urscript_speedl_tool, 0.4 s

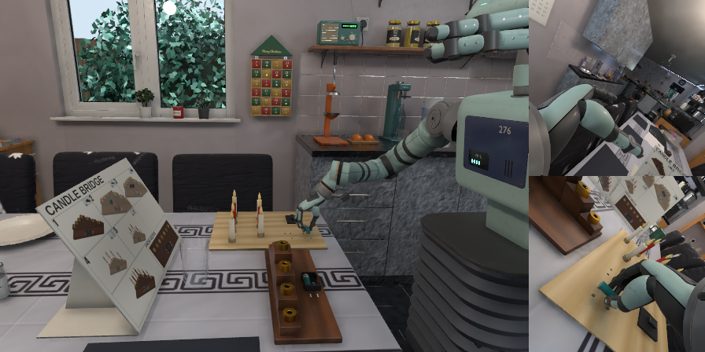R 144 426 960, 0 100 0, -100 0 -6, 9, tips 13 28 105, 20 50 105, 5 50 105. L 165 -40 325, -87 15 47, 48 4 88, 81, tips 13 10 103, 18 -89 104, 3 -89 105. Base. Camera 464, 0 26 97, 100 -2 0

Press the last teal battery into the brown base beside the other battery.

speedl(in_tool([0.069, 0.008, -0.119, -0.27, 0.00, 0.00]), a=5) # right
rq_move(255) # right
set_thumb([-0.003, -0.006, 0.001]) # right
set_index([0.000, 0.002, 0.002]) # right
set_middle([0.000, 0.000, 0.000]) # right
speedl(in_tool([0.000, 0.000, 0.000, 0.00, 0.00, 0.00]), a=5) # left
rq_move(0) # left
set_thumb([0.000, 0.000, 0.000]) # left
set_index([0.000, 0.000, 0.000]) # left
set_middle([0.000, 0.000, 0.000]) # left
set_base([0.000, 0.000, 0.000])
